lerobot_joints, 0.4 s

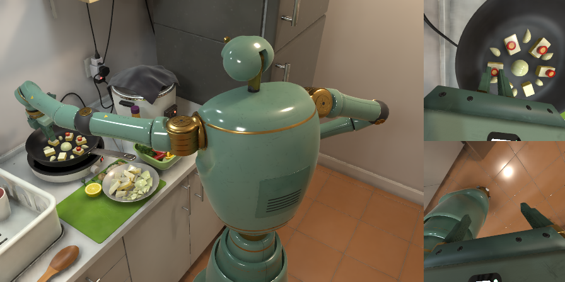R joints -17 74 -36 136 50 -77 84, 182 -320 711, 0 0 -100, 0 -100 0, 110. L joints 95 56 -77 28 125 -113 -49, 530 623 959, 7 -12 -99, -85 -53 1, 15. Torso joints 287. Base. Camera -798 551 1869, 71 -33 -61, -41 -91 1
{"right_j1.pos": -16.9, "right_j2.pos": 74.0, "right_j3.pos": -36.0, "right_j4.pos": 136.3, "right_j5.pos": 50.4, "right_j6.pos": -76.9, "right_j7.pos": 84.4, "right_grip.pos": 100, "left_j1.pos": 95.3, "left_j2.pos": 56.1, "left_j3.pos": -76.6, "left_j4.pos": 28.1, "left_j5.pos": 125.1, "left_j6.pos": -113.0, "left_j7.pos": -49.2, "left_grip.pos": 14, "t1.pos": 286.8, "forward.pos": 0.0, "left.pos": 0.0, "turn_left.pos": 0.0}

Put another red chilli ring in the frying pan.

{"right_j1.pos": -16.9, "right_j2.pos": 74.0, "right_j3.pos": -36.0, "right_j4.pos": 136.3, "right_j5.pos": 50.4, "right_j6.pos": -76.9, "right_j7.pos": 84.4, "right_grip.pos": 100, "left_j1.pos": 94.6, "left_j2.pos": 56.2, "left_j3.pos": -76.5, "left_j4.pos": 28.4, "left_j5.pos": 124.9, "left_j6.pos": -112.3, "left_j7.pos": -49.5, "left_grip.pos": 28, "t1.pos": 286.9, "forward.pos": 0.0, "left.pos": 0.1, "turn_left.pos": 0.0}
